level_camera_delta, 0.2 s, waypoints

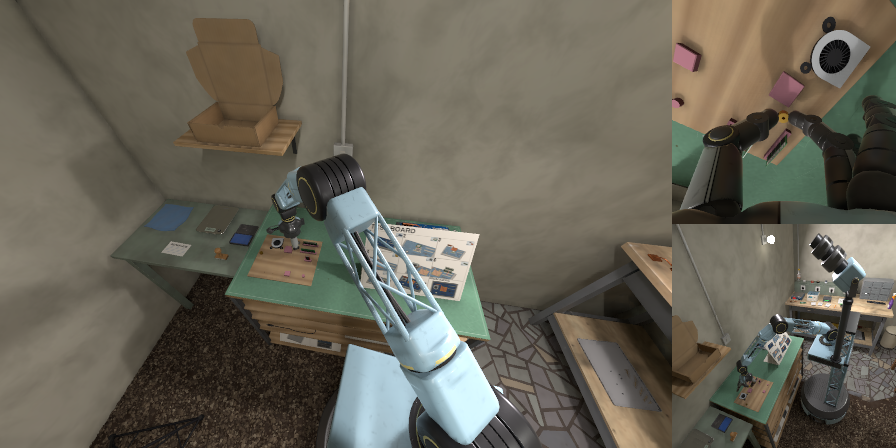R -204 875 661, 0 100 0, -36 0 93, 12, tips 0 -19 176, 30 107 170, 0 16 178, -30 105 171. Base. Head 15 48. Camera 1741, 0 74 67, 100 0 0

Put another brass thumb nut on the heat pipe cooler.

R501495500500500500488t500503499i500499500m500495498r500501500
